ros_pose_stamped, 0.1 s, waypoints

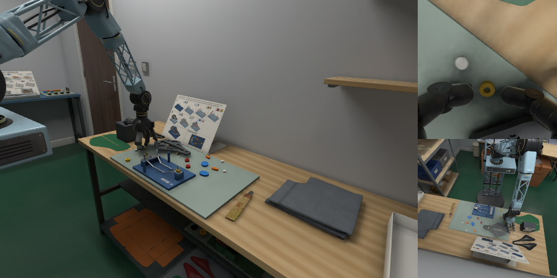R 706 168 26, 0 0 -100, 89 46 -1, 31, tips 0 -28 158, 30 118 163, 0 26 160, -30 115 165. Base. Camera -36 -726 514, 79 50 -36, 55 -84 4
pose: {position: {x: 0.7062, y: 0.1680, z: 0.0260}, orientation: {x: -0.520, y: -0.854, z: 0.002, w: 0.001}}
gripper: {position: 0.0310}
thumb: {thumb_x: 0.0000, thumb_y: -0.0283, thumb_z: 0.1580}
index: {index_x: 0.0303, index_y: 0.1179, index_z: 0.1629}
middle: {middle_x: 0.0000, middle_y: 0.0260, middle_z: 0.1599}
ring: {ring_x: -0.0303, ring_y: 0.1154, ring_z: 0.1649}
base: {forward: 0.0000, left: 0.0000, turn_left: 0.000}

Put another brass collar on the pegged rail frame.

pose: {position: {x: 0.7065, y: 0.1675, z: 0.0262}, orientation: {x: -0.521, y: -0.853, z: 0.001, w: 0.001}}
gripper: {position: 0.0316}
thumb: {thumb_x: 0.0000, thumb_y: -0.0288, thumb_z: 0.1580}
index: {index_x: 0.0303, index_y: 0.1209, index_z: 0.1599}
middle: {middle_x: 0.0000, middle_y: 0.0254, middle_z: 0.1598}
ring: {ring_x: -0.0303, ring_y: 0.1213, ring_z: 0.1595}
base: {forward: 0.0002, left: 0.0000, turn_left: 0.000}
